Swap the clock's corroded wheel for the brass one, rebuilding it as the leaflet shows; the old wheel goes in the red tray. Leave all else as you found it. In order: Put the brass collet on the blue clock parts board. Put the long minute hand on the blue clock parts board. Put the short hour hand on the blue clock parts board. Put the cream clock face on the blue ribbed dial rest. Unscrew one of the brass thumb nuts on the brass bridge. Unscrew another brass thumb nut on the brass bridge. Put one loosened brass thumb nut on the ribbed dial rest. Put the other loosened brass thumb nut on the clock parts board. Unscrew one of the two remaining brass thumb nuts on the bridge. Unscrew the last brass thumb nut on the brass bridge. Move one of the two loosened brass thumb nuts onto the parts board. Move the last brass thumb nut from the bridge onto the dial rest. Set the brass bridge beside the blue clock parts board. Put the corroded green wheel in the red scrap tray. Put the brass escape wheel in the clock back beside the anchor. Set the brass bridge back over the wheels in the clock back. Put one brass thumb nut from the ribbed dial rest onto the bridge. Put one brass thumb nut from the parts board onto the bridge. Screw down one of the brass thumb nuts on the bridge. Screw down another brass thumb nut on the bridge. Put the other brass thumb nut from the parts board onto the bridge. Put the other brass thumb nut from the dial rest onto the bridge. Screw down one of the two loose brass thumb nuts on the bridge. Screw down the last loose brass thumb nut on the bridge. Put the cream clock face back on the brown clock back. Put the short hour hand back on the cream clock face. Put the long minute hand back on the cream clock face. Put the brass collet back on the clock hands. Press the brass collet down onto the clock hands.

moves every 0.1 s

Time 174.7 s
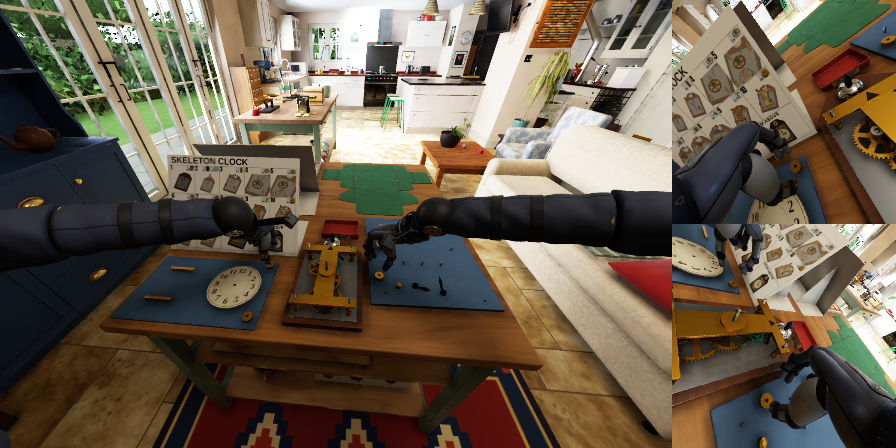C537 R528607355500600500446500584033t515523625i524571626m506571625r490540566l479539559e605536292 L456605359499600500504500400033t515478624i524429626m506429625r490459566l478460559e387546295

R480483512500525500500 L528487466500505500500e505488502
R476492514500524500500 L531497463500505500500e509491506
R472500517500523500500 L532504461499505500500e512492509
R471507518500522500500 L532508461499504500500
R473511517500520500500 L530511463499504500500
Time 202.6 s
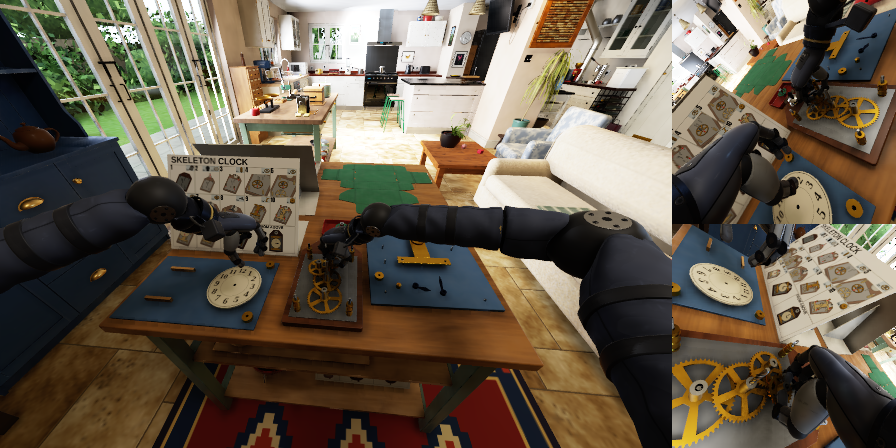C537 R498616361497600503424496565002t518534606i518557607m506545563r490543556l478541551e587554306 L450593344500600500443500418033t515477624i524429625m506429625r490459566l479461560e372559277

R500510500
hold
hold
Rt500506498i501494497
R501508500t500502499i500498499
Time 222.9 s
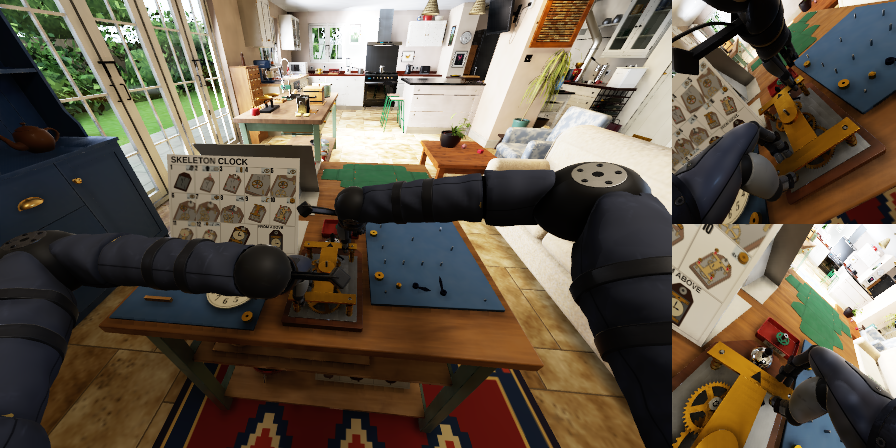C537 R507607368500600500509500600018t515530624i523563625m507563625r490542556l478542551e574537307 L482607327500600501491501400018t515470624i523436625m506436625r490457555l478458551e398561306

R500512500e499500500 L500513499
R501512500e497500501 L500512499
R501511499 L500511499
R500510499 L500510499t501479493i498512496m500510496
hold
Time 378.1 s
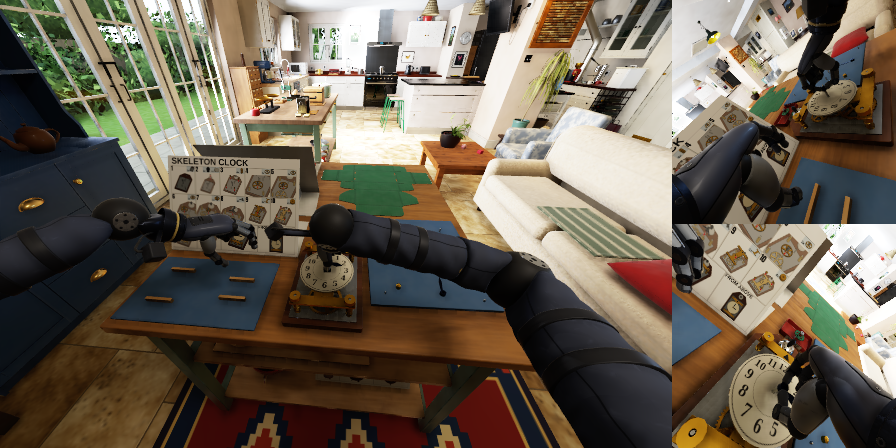C537 R495604347500600500502500600003t518534606i518558608m506545562r490543556l478542551e573575309 L440596350520597516426526438060t515491624i524416625m506416625r490460566l478461559e366561264

R500510500
R500510500
hold
hold
hold
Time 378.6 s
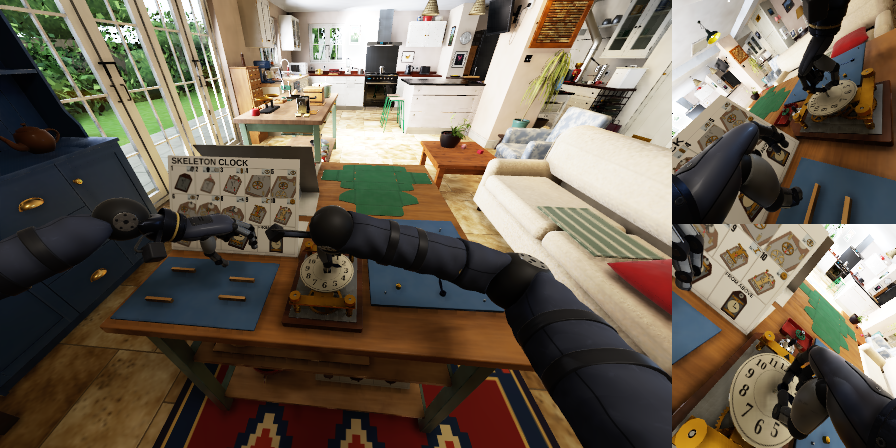C537 R495605348500600500502500600003t518534606i518558608m506545562r490543556l478542551e573576309 L440596350520597516426526438060t515491624i524416625m506416625r490460566l478461559e366561264

R500511499500497500500
R500514499500493500500
R500515499500492500500
R500515499500492500500
R500516499500492500500
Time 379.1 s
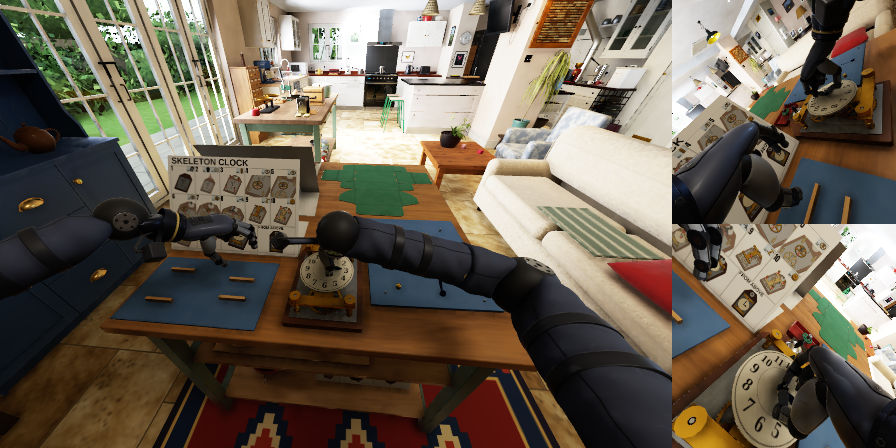C537 R495608348500600500490500600003t518534606i518558608m506545562r490543556l478542551e576577308 L440596350520597516426526438060t515491624i524416625m506416625r490460566l478461559e366561264

R500515499500492501500
R500514499
R500513499500498500500
hold
hold
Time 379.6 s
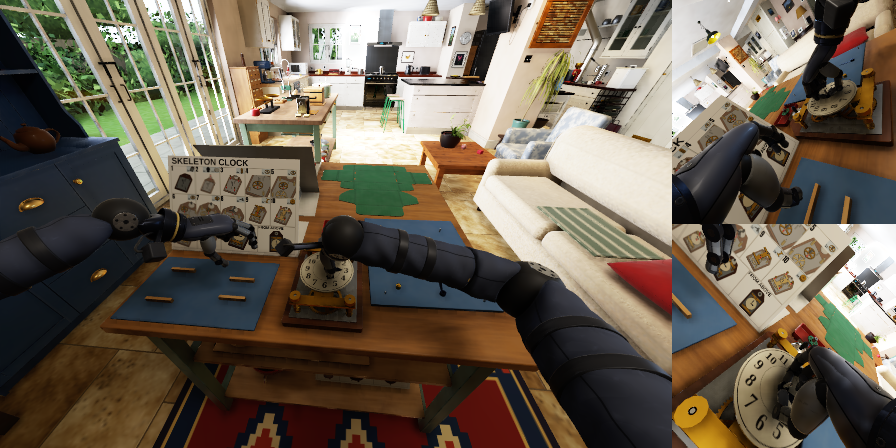C537 R495610348500600500484500599003t518534606i518559608m506545562r490543556l478542551e578579307 L440596350520597516426526438060t515491624i524416625m506416625r490460566l478461559e366561264

hold
R500508499
R500507499
R500506499
R500505499
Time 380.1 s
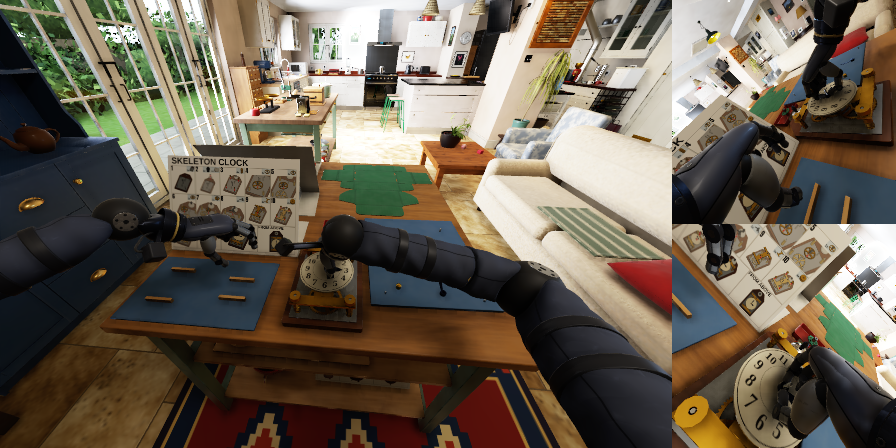C537 R495610348500600500484500599003t518534606i518559608m506545562r490543556l478542551e578579307 L440596350520597516426526438060t515491624i524416625m506416625r490460566l478461559e366561264

hold
Ri502491496
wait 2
R500507499t500502499i501496498
R500508499t500500499i499500500
Rt500498500i499502500
Rt500497500i499503499
Rt500496500i500504499
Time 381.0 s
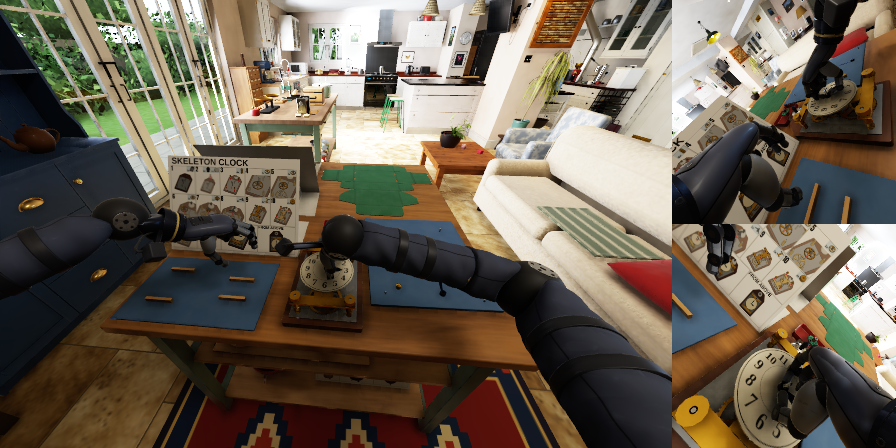C537 R495610348500600500484500599006t518532606i518561608m506545562r490543556l478542551e578579307 L440596350520597516426526438060t515491624i524416625m506416625r490460566l478461559e366561264

Rt499494501i499507500m500499503r500499502l500499501
R500501500t499496501i499505500m500499506r500500504l500499504
R500495500r500499504l500499503
R500489500m500500506r500497504l501499505
R502488499500499500500m500500506r500497504
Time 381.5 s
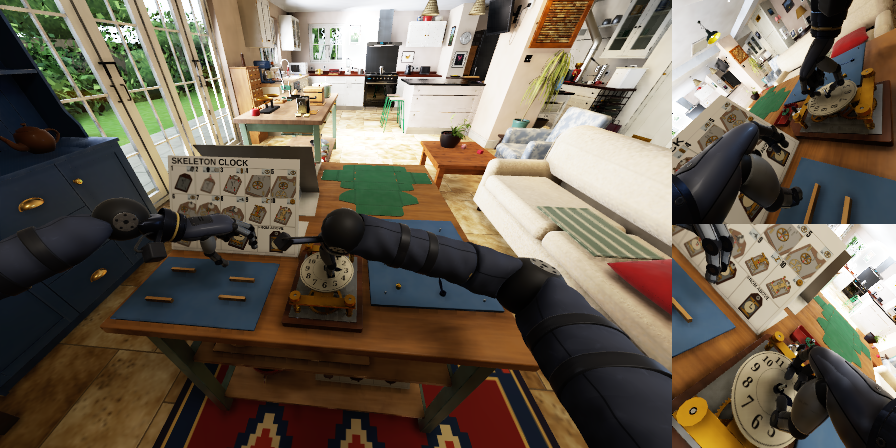C537 R495605348500600500484500599014t517527606i517567608m506544569r490541561l478540555e577577307 L440596350520597516426526438060t515491624i524416625m506416625r490460566l478461559e366561264

R513492499500494500500m500499505r500499505l501499504
R526499498500488500500l500500502e534495490
R541504498500482500500r500500502e548497482
R551506497500478500500r500500501l500500501e557501473
R555507496500476501500e558502466
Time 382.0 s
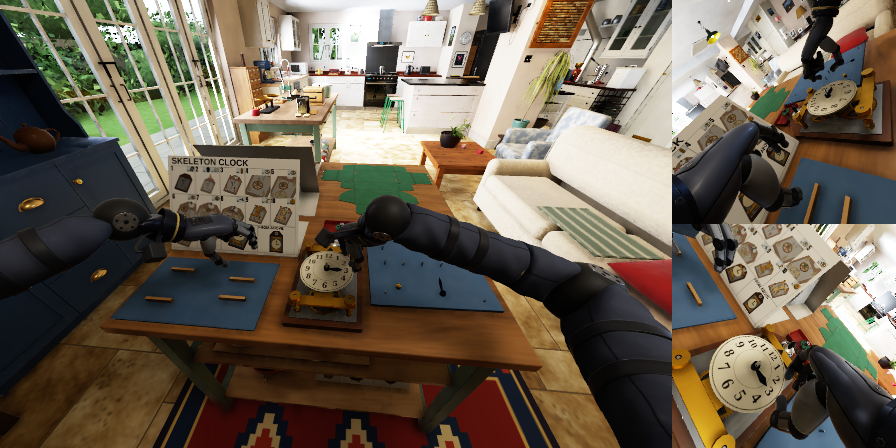C537 R508601347501600500464500593013t517527607i517567608m506543574r490540566l478540559e596575300 L440596350520597516426526438060t515491624i524416625m506416625r490460566l478461559e366561264

R555507496500475501500
R555507496499476500500
R555508496499476500500
R554511497500475500500
R554516497500474500500
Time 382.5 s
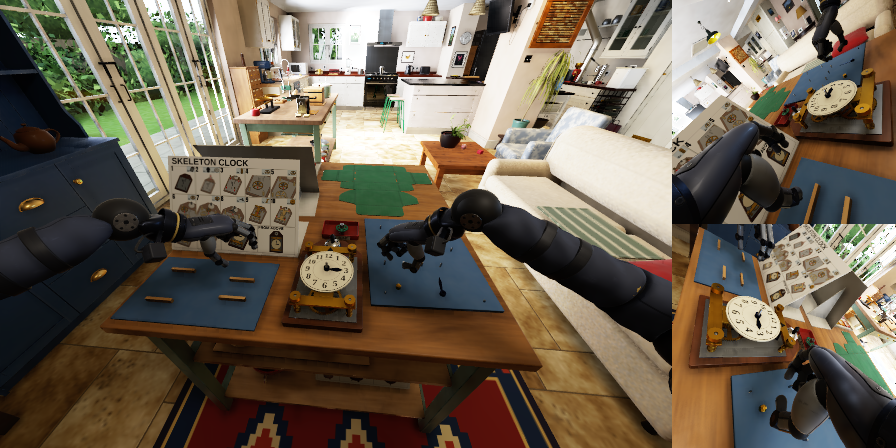C537 R540602344500600500424500565013t517527607i517567608m506543574r490540566l479539560e619575281 L440597350520597516426526438060t515491624i524416625m506416625r490460566l478461559e366561264

R552523496500474500500
R549530496500473500500
R543537497500474500500
R537541498500476500500
R528538498500480499500
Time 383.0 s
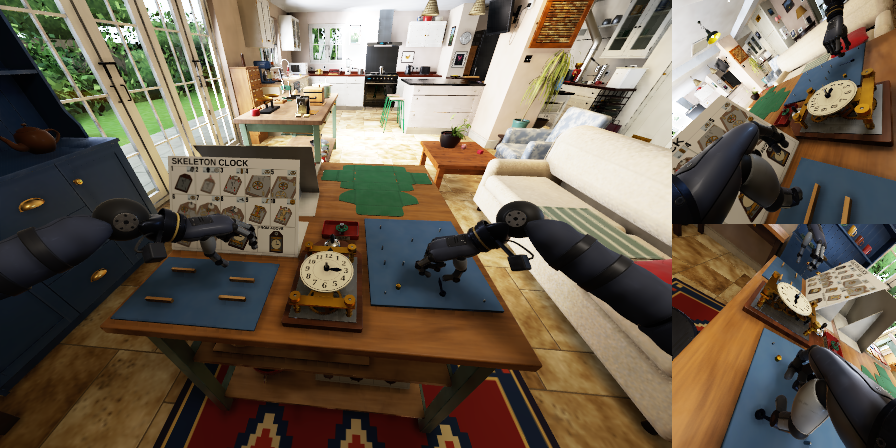C537 R565614342499600500403499524013t517527607i517567608m506543574r490540566l479539560e625579271 L440596350520597516426526438060t515491624i524416625m506416625r490460566l478461559e366561264

R520531499500485499500
R510520499500492499500
R503512500
hold
R500508500500500500500
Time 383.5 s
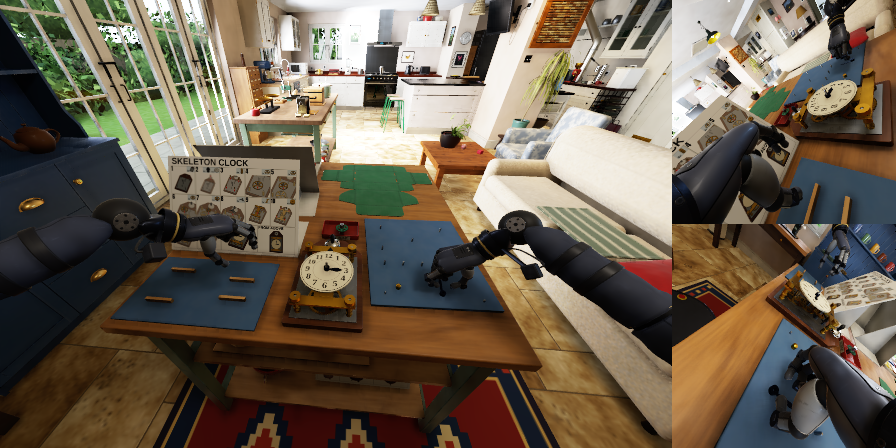C537 R570621342500600500401500510013t517527607i517567608m506543574r490540566l479539560e624581271 L440597350520597516426526438060t515491624i524416625m506416625r490460566l478461559e366561264

R500507500
hold
R500508499
R499515498
R499522497e501501498
R500522498
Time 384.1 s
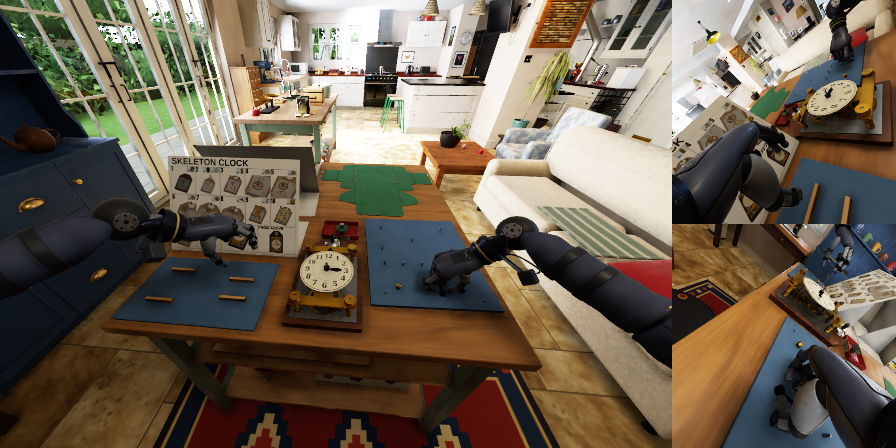C537 R570625341500600500401500510013t517527607i517567608m506543574r490540566l479539560e625581270 L440597350520597516426526438060t515491624i524416625m506416625r490460566l478461559e366561264

R500517499
hold
hold
R500507501
hold
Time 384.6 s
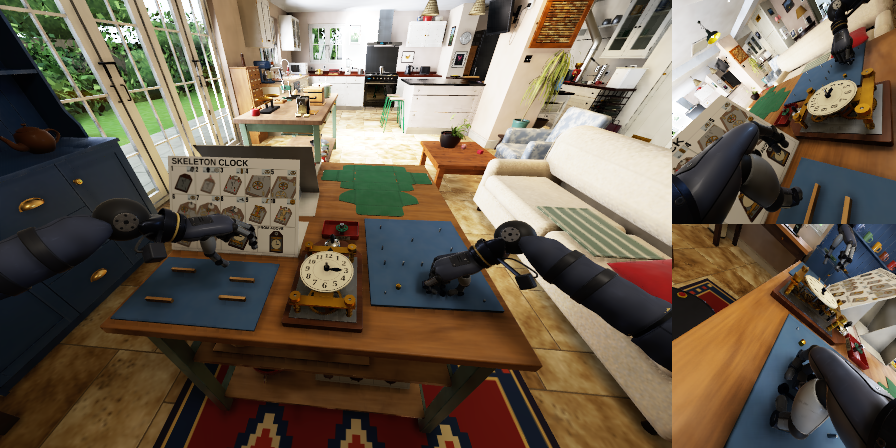C537 R570627341500600500401500510013t517527607i517567608m506543574r490540566l479539560e625582270 L440597350520597516426526438060t515491624i524416625m506416625r490460566l478461559e366561264

Rt501504500i501496500
Rt501505500i501495500
Rt500504500i500495500
Rt500502500i501495500
Rt500501500i501495500
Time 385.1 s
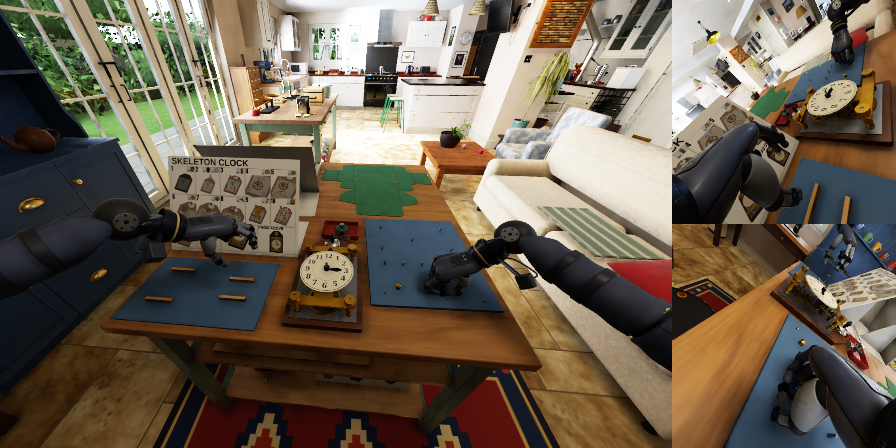C537 R570627341500600500401500510006t518532607i518561608m506543574r490540566l479539560e625582270 L440597350520597516426526438060t515491624i524416625m506416625r490460566l478461559e366561264

Rt500502500i501495500
Rt500501500i500499500
Rt500501498i500498498r500500499l500500499
Rt500504497i500495497m500500497r500500497l500500497
Rt501506497i501494496l501500497
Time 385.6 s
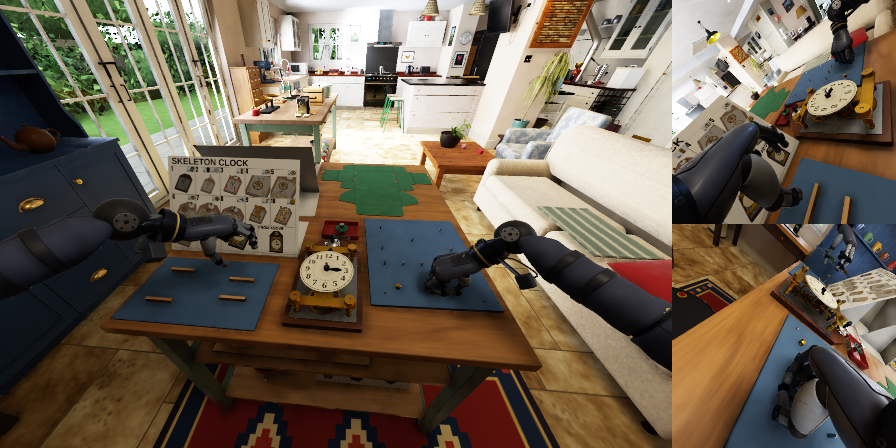C537 R570627341500600500401500510003t518533606i518558608m507543572r490540564l478539558e624582270 L440597350520597516426526438060t515491624i524416625m506416625r490460566l478461559e366561264

Rm500500497r500500497
Rt500506498i501493497m500500497r500500497l501501498
Rm500500497l501501498
R500504499m500500497r500500497l500500498
R499498499m500500497l500500498
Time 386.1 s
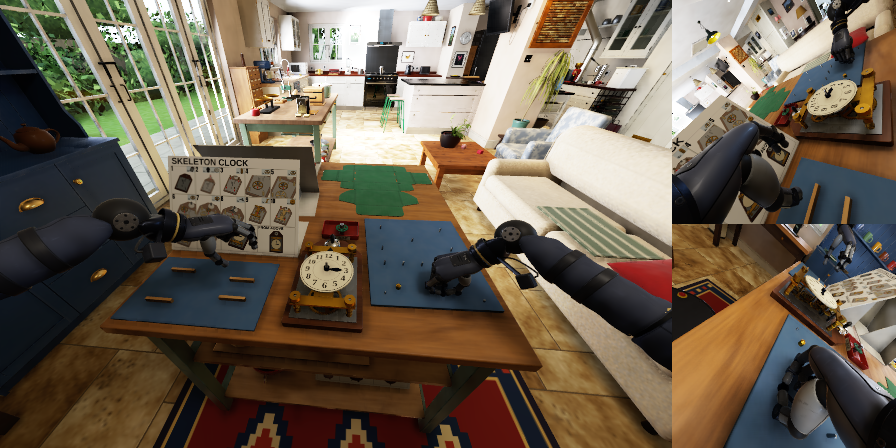C537 R570626341500600500401500510002t518534606i518558608m507543567r490540560l479540554e625582270 L440597350520597516426526438060t515491624i524416625m506416625r490460566l478461559e366561264

R495485500500499500500i501492496m500500497r500501497l500500498
R490473501
R484464502500498500500m500501498r500501498l500501498
R477462502500497500500
R468467503
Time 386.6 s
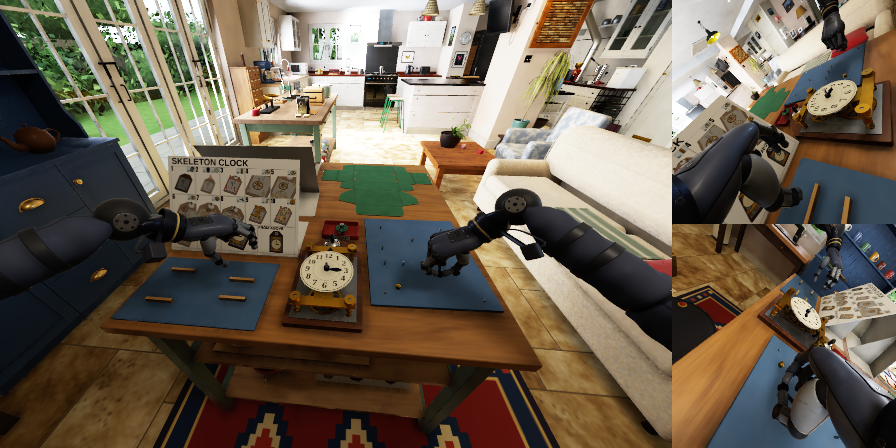C537 R561606342500600500400500507002t518534606i518558608m507544564r490541557l478541552e623577275 L440596350520597516426526438060t515491624i524416625m506416625r490460566l478461559e366561264

R459476503499498500500m500501498r499501499l500501499e484489525
R452488504499497500500
R448498504500497500500
R447505504500498500500r500502499
R447507504500498500500
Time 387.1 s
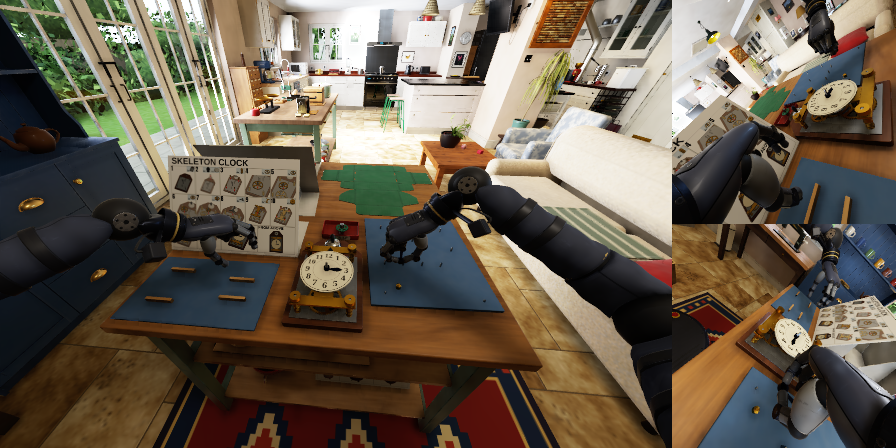C537 R538599344500600500400500503003t518534606i518558608m507545562r490542556l478542551e611574289 L440596350520597516426526438060t515491624i524416625m506416625r490460566l478461559e366561264

R447508505500498500500
R446508505501498500500e467498524
R446509504501498501500e467495522
R447508504501498501500e463498521
R451508504e462499519
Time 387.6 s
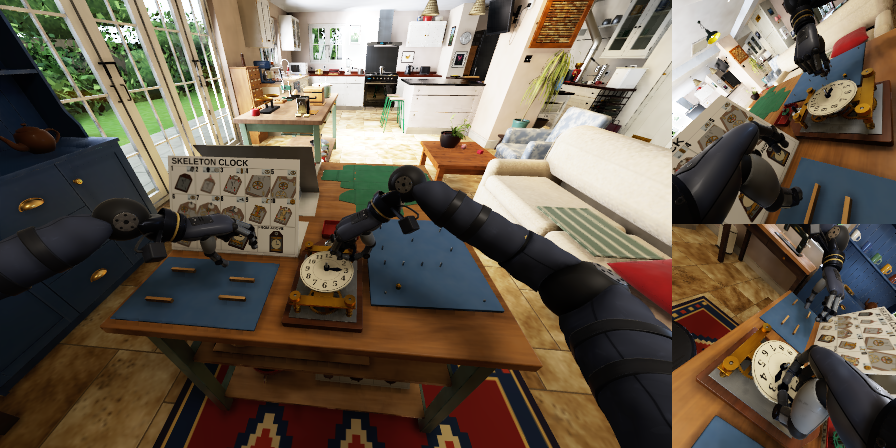C537 R509600347500600500400500499003t518534606i518558608m507545562r490543555l478542551e592574302 L440596350520597516426526438060t515491624i524416625m506416625r490460566l478461559e366561264

R456509503500499500500e465499515
R468512502500498500500e474499510
R480515502
R491514501
hold
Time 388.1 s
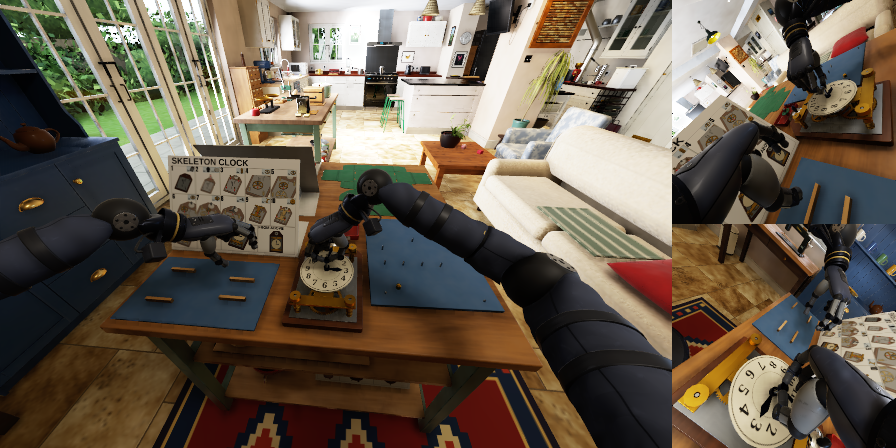C537 R494602348500600499400500497003t518534606i518558608m507545562r490543555l478542551e580574307 L440596350520597516426526438060t515491624i524416625m506416625r490460566l478461559e366561264

hold
hold
hold
R500509501
R500511501
R499511501
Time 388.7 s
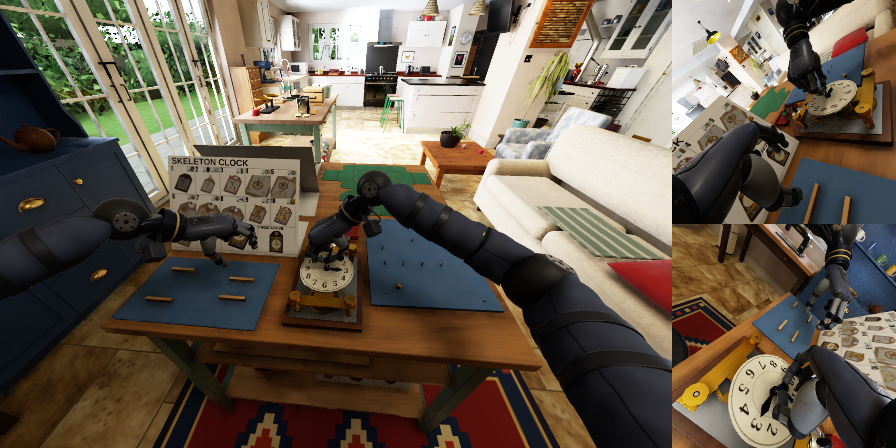C537 R494603348500600500400500497003t518534606i518558608m507545562r490543555l478542551e580574307 L440596350520597516426526438060t515491624i524416625m506416625r490460566l478461559e366561264

R499511500
R500510500
R501510500
hold
hold
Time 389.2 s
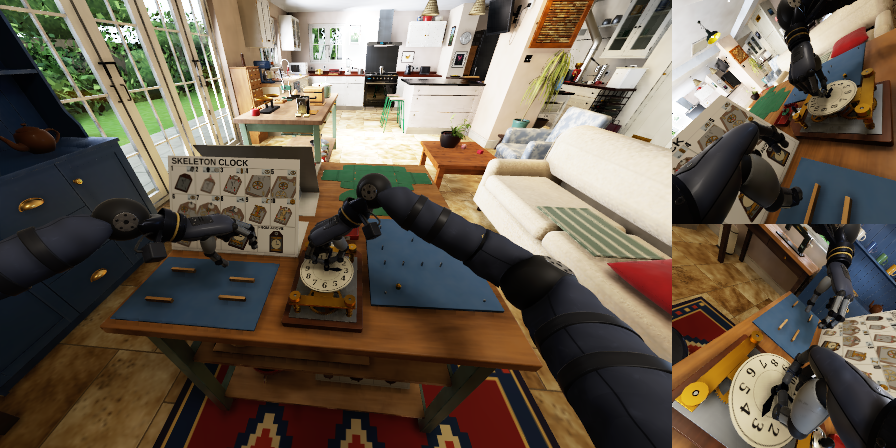C537 R494605348500600500400500497003t518534606i518558608m507545562r490543555l478542551e580575307 L440596350520597516426526438060t515491624i524416625m506416625r490460566l478461559e366561264

hold
R500510499500496500500
R500513499500491500500
R500514500500489500500
R500513500500490500500
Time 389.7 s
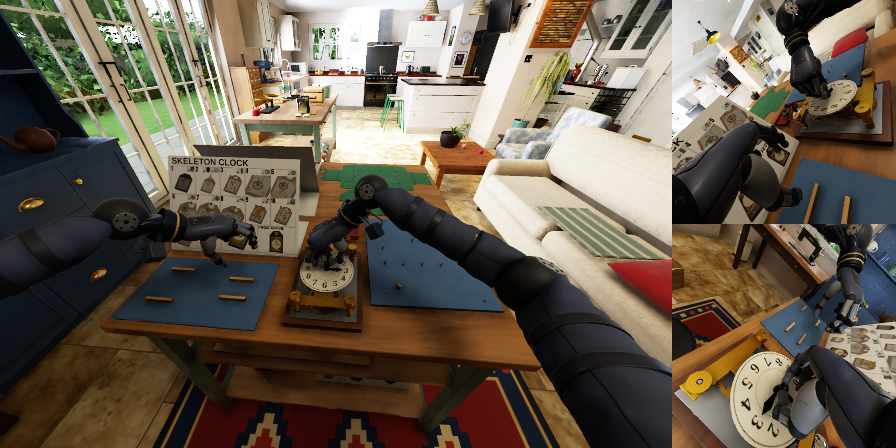C537 R494607348500600500401500487003t518534606i518558608m507545562r490543555l478542551e578576307 L440596350520597516426526438060t515491624i524416625m506416625r490460566l478461559e366561264

R500513500
R500512500
R500511500500500500500
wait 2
R501508500
R501507500
R501506500
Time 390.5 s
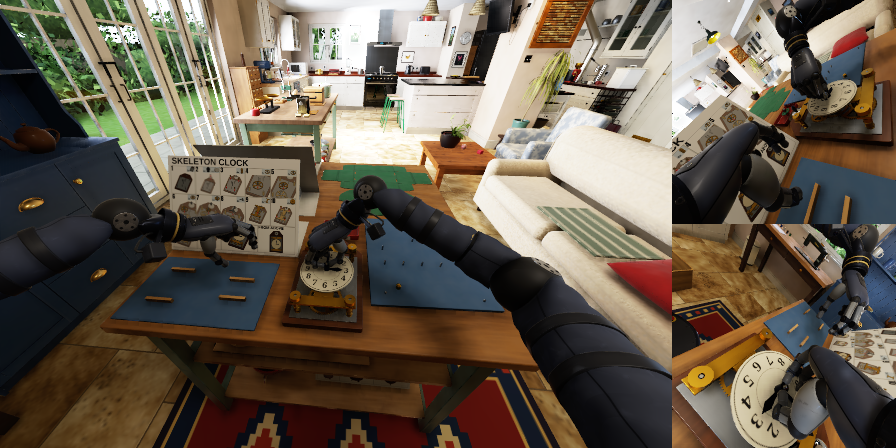C537 R494608348500600500402500482003t518533606i518558608m507545562r490543555l478542551e577577308 L440596350520597516426526438060t515491624i524416625m506416625r490460566l478461559e366561264

R501505500
Rt499505498i502492495
R500505500
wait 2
R500507500t500504498i501494496
R500508500t500501500i500498499
Rt500499500i500501500
Rt500498500i500502500
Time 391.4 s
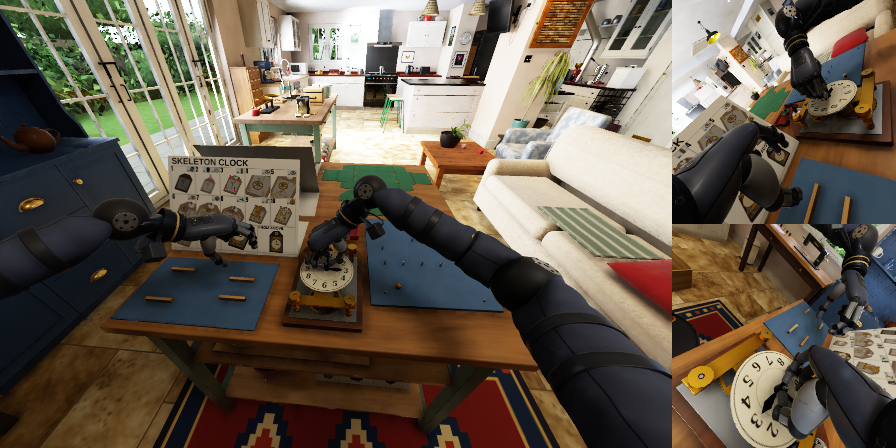C537 R494607348500600500402500482005t517532607i519559609m507545562r490543555l478542551e577577308 L440596350520597516426526438060t515491624i524416625m506416625r490460566l478461559e366561264

Rt500497500i500503500
R500507499t500495500i500504500
R500503499t500495500i499507500m500499505r500498504l500498504
R501499500i499506499m500498507l500499503
R500495500m500499508r500498507l501498505
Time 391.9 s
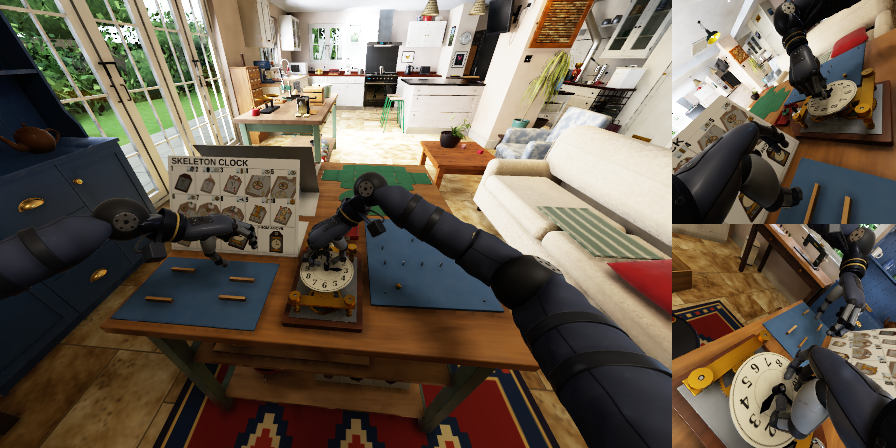C537 R494605348500600500402500482014t517526607i518567608m507543568r490541559l478541554e577576308 L440596350520597516426526438060t515491624i524416625m506416625r490460566l478461559e366561264

R502493500500501500500m500500506r500499504l501500503
R513496499500510500500t500501500m500500505r500500504l500500503
R527500499500520500500r500500502l500500502
R542504498500529500500r500500502e552498480
R552507498500536500500r500500502l500500501
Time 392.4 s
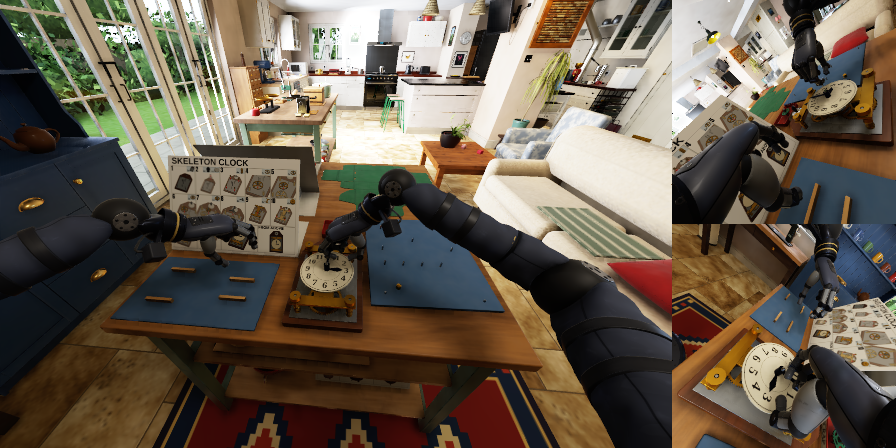C537 R504601348500600500400500508013t518527607i518568608m507543574r490541564l478540558e590574303 L440596350520597516426526438060t515491624i524416625m506416625r490460566l478461559e366561264

R555510498500539501500l500500501
R554514497500539501500
R550521498500540500500
R545529498499540500500r500499500l501499501
R538536499499539500500
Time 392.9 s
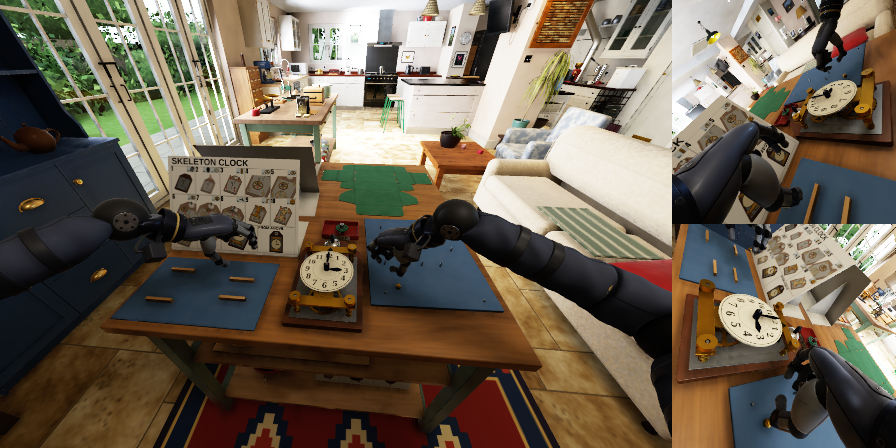C537 R534608347499600500437499577013t518527607i518568608m507543574r490540566l479539559e614575286 L440596350520597516426526438060t515491624i524416625m506416625r490460566l478461559e366561264

R532540499500537500500
R524539499500531500500
R517534499500523500500
R509523500500513499500
hold
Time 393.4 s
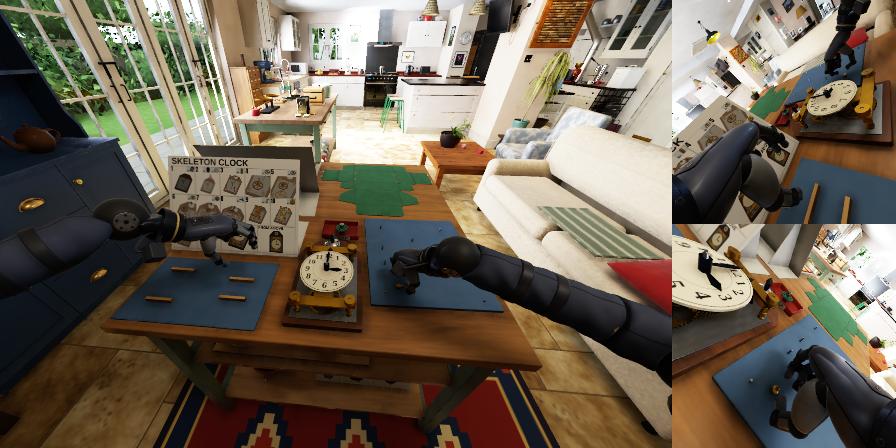C537 R543621346499600501474499596013t518527607i518568608m507543574r490540566l479539560e619581279 L440596350520597516426526438060t515491624i524416625m506416625r490460566l478461559e366561264

R499508500
hold
hold
hold
R498510500499500500500
R497513499
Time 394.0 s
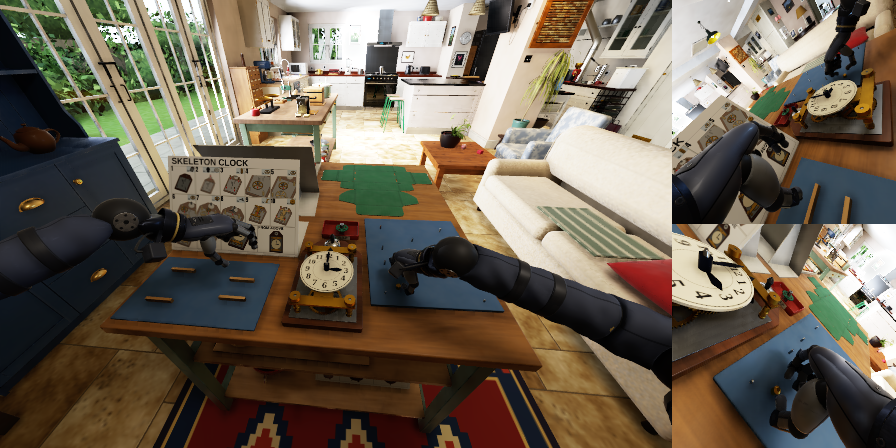C537 R543621346500600500474500597013t518527607i518568608m507543574r490540566l479539560e618581280 L440596350520597516426526438060t515491624i524416625m506416625r490460566l478461559e366561264

R497517499
R499520499e500502499
R500520499
R501517500
R500513500
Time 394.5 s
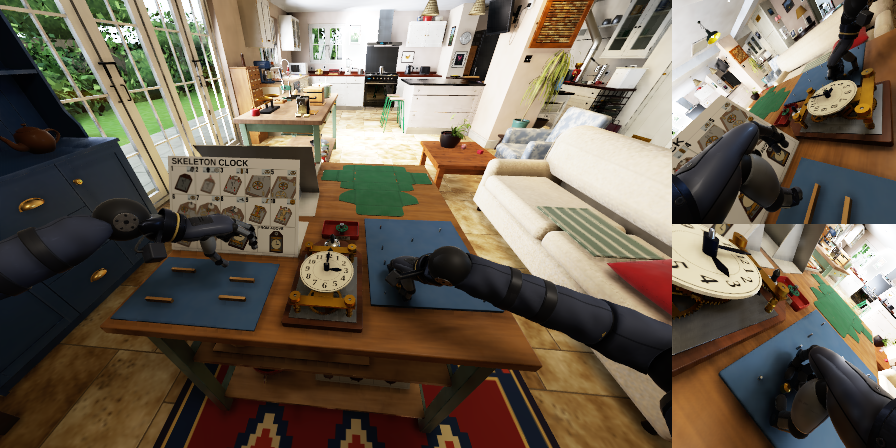C537 R542627346500600500474500597013t518527607i518568608m507543574r490540566l479539560e618583279 L440597350520597516426526438060t515491624i524416625m506416625r490460566l478461559e366561264

hold
Ri499500501
hold
R501509500t500504500i500496501
R501509500t500505500i500495501
hold
Ri501495500
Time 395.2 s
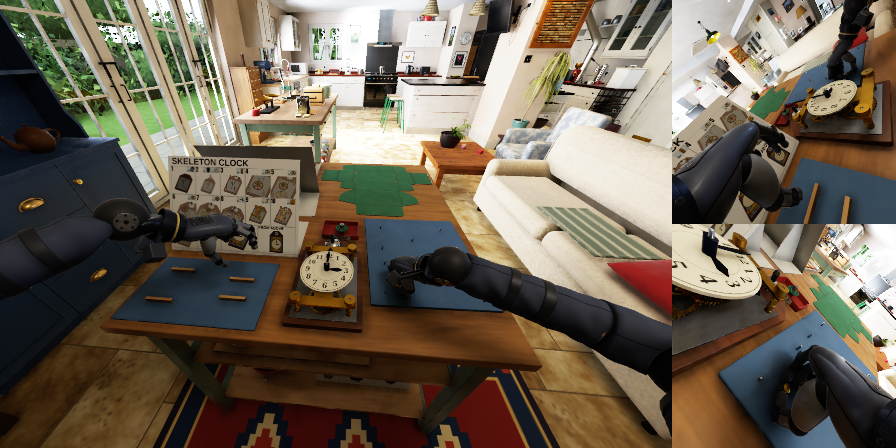C537 R542627346500600500474500597006t517532607i518562608m507543574r490540566l479539560e618583279 L440597350520597516426526438060t515491624i524416625m506416625r490460566l478461559e366561264

Ri501495500
Rt500502500i500495500
Rt500503500
Rt500503500i500500501
Rt500500499i500498499
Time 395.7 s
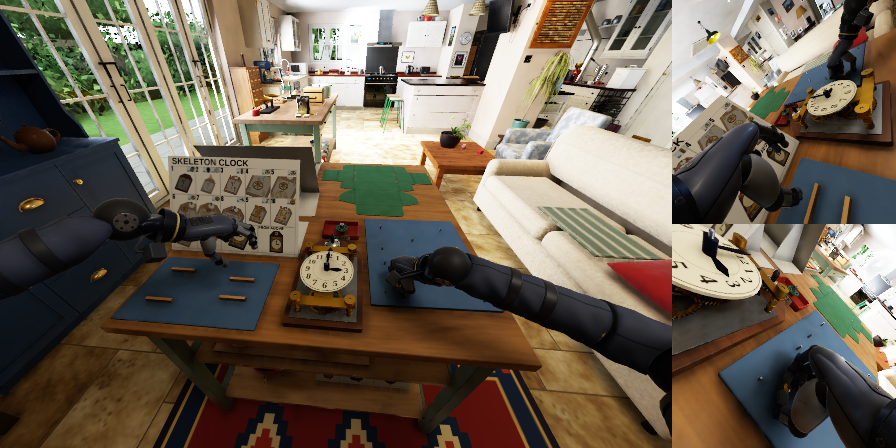C537 R542627346500600500474500597002t517534607i518558608m507543574r490540566l479539560e618583279 L440597350520597516426526438060t515491624i524416625m506416625r490460566l478461559e366561264

R501506500t501503498i501495498m500500497r500501498l500500498
R500500500t501505496i501493496r500500497l501500497
R497486500i501494497m500500497r500500497
R494473500t500507497i501493497m500500497r500500497l501501497
R489464500m500500497r500500497
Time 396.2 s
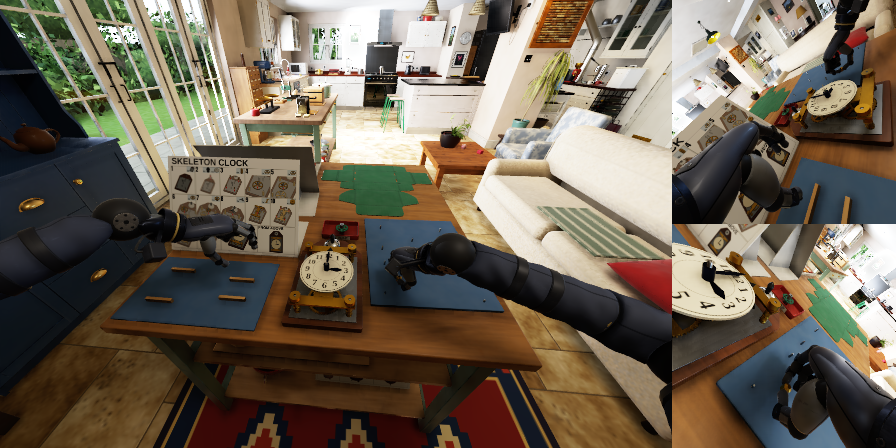C537 R541617346500600500474500597001t518534606i518557608m507543569r490540562l479539556e617581281 L440596350520597516426526438060t515491624i524416625m506416625r490460566l478461559e366561264

R483461501m500500497r500500497l500500498
R473466501m500500497r500500497l500500498e481482525
R464475501e474484529
R455487501m500500497r500501497l500501498
R451497502
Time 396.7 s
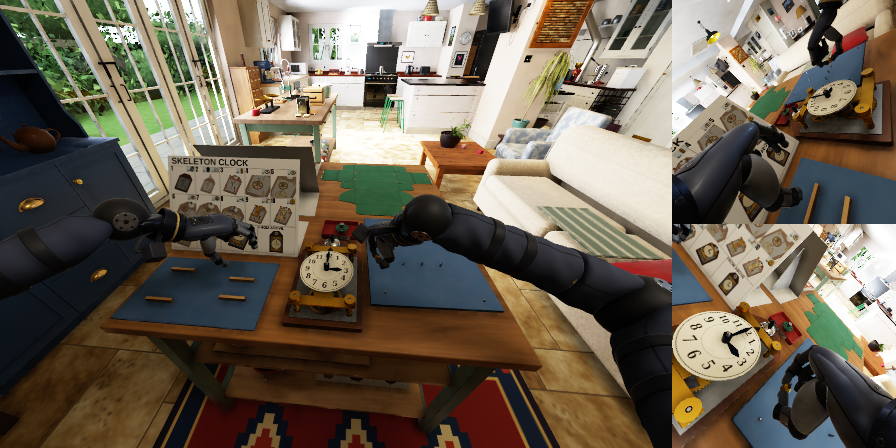C537 R523600347500600500474500597001t517534606i518557608m507543565r490541558l479540553e606573294 L440596350520597516426526438060t515491624i524416625m506416625r490460566l478461559e366561264

R449504502
R449507501t501506497m500501498r499501499l500501499
R453508501
R458509501e464498515
R469513501m500501500r500502499e473498510
